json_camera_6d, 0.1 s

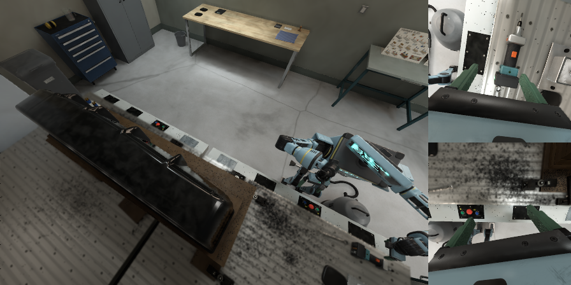R 628 301 1003, -15 71 69, -95 -29 8, 110. L 1117 695 976, 24 61 75, -51 74 -44, 88. Base. Camera 1383, 1 -50 -87
{"right": {"position": [0.628, 0.301, 1.003], "rotation": [-0.260, 0.644, -0.719, -0.953, -0.290, 0.084], "gripper": 0.110}, "left": {"position": [1.117, 0.695, 0.976], "rotation": [0.827, 0.277, -0.490, -0.508, 0.742, -0.437], "gripper": 0.088}, "base": [0.000, 0.000, 0.000]}

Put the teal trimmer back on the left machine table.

{"done": true}
